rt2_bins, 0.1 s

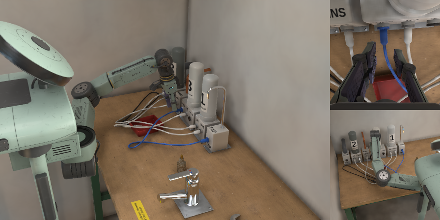R 716 325 86, 20 3 -98, -7 -100 -5, 30. Base. Camera 114 -1052 949, 33 80 -51, 93 -38 1

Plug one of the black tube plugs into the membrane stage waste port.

0 126 127 129 137 121 121 191 128 128 128
